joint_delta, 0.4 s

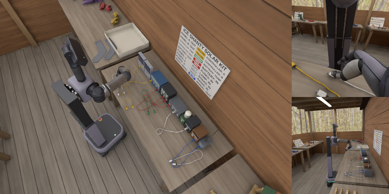R joints 87 4 52 74 138 93 96, 319 -27 880, -30 -62 -72, -91 43 1, 15, tips 12 20 105, 12 58 106, 5 36 63, -8 34 55. Torso joints 833. Base. Camera -191 -899 2340, 38 35 -86, 70 -72 1

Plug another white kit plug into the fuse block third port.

R439437496384497512481501t500500500i500500500m500500500r500500500 B500500500
